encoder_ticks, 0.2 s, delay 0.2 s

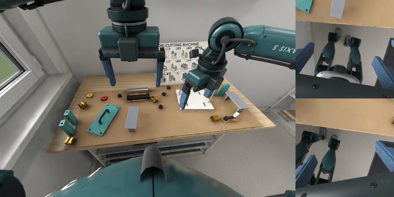R joints 104 45 -91 115 -77 94 -140, 396 -159 256, 0 0 -100, 50 -87 -1, 110. L joints 119 24 -86 106 -60 97 -95, 349 45 365, 0 0 -100, 0 -100 0, 110. Torso joints 459. Base. Camera 110 3 540, 71 2 -71, 3 -100 0
3227,2562,1015,3355,1169,3115,459,110,3399,2324,1069,3255,1362,3154,963,110,459,0,0,2048

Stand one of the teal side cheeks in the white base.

3227,2561,1016,3354,1169,3116,459,110,3399,2325,1070,3255,1362,3155,962,110,459,64,-60,2091
